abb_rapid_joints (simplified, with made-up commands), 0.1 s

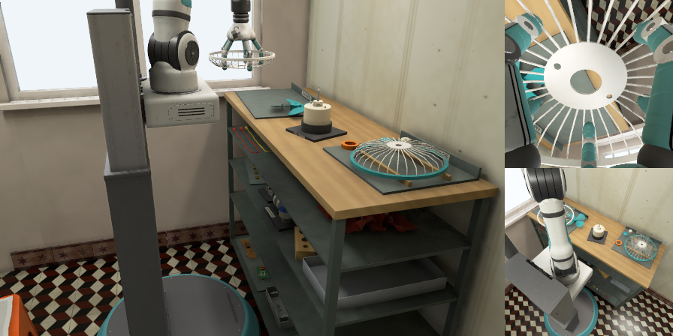R joints -50 5 118 1 55 -49, 339 337 1113, 0 3 -100, -14 99 3, 137, tips 0 -80 146, 72 -20 147, 43 59 147, -45 61 146, -72 -20 148. Torso joints 742. Base. Camera -49 -1188 1359, 25 88 -40, 96 -27 0
MoveAbsJ [-49.5,5.2,118.4,1.5,54.9,-49.5], v10, fine, tool0;
g_MoveTo 136.5;
Set_thumb [0.0,-79.9,146.4];
Set_index [72.3,-20.4,147.1];
Set_middle [43.3,58.6,147.5];
Set_ring [-44.6,61.5,146.1];
Set_little [-71.6,-20.1,147.6];
Set_torso [741.8];
Set_base [0.0,0.0,0.0];

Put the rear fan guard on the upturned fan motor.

MoveAbsJ [-42.8,3.6,118.6,1.6,56.3,-54.2], v300, fine, tool0;
g_MoveTo 135.5;
Set_thumb [0.0,-75.8,147.2];
Set_index [71.5,-23.2,147.0];
Set_middle [44.2,61.3,147.4];
Set_ring [-44.4,61.3,146.1];
Set_little [-71.7,-23.0,147.2];
Set_base [0.0,0.2,0.0];
